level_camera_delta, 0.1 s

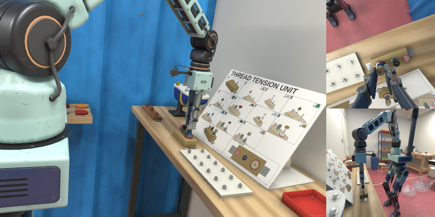R 134 286 908, 0 100 1, -27 -1 96, 19. Base. Camera 372, 3 27 96, 99 -12 0

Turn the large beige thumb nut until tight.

R497501501501554501496 B500500500
